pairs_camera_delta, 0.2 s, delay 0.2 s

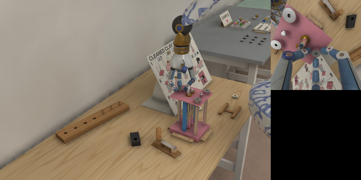R 182 -14 1216, 5 88 47, -86 -20 46, 30, tips 0 -23 147, 20 11 147, -20 11 146. Base. Camera 785, -5 -87 -48

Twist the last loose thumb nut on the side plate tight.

position x=-1 y=+5 z=+1 rotation rx=-0.5 ry=-14.0 rz=-7.5 grip=-2 thumb thumb_x=+0 thumb_y=+1 thumb_z=+0 index index_x=-1 index_y=+0 index_z=+0 middle middle_x=+1 middle_y=+0 middle_z=+0 | base forward=+0 left=+0 turn_left=+0.0
